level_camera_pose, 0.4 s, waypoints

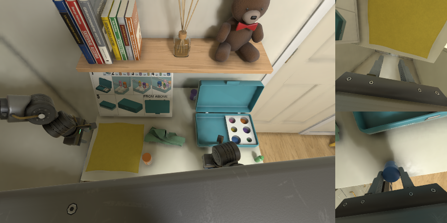R 201 758 145, -1 100 -1, 100 1 2, 43. L -387 703 268, -6 99 16, -6 16 -99, 42. Base. Head -6 60. Camera 1619, 0 87 50, 100 0 0
R550690286499600499600501502043 L403676317494599516494516401042 B500500500 E500500

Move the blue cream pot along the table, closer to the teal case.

R552690288500600500600500499037
